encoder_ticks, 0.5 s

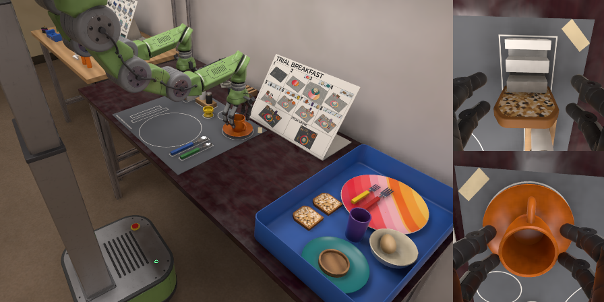R joints -9 28 19 47 38 -115 -144, 609 -113 55, 0 0 -100, -98 -19 0, 69, tips 19 -42 147, 18 42 147, -18 42 147, -18 -42 147. L joints 9 16 36 44 141 117 -43, 584 278 64, 0 0 -100, 100 10 0, 91, tips 18 54 146, 18 -54 147, -18 -54 147, -18 54 146. Torso joints 778. Base. Camera -127 -1118 823, 45 66 -60, 83 -56 0
1945,2362,2268,2579,2479,745,411,69,19,-42,147,18,42,147,-18,42,147,-18,-42,147,2152,2229,2456,2544,3648,3382,1559,91,18,54,146,18,-54,147,-18,-54,147,-18,54,146,778,0,0,2048

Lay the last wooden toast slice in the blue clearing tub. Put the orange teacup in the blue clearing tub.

1945,2362,2269,2580,2479,744,411,30,19,-28,147,18,28,147,-18,28,147,-18,-28,147,2152,2229,2457,2545,3648,3383,1558,72,18,46,147,18,-45,147,-18,-44,147,-18,44,146,778,0,0,2048
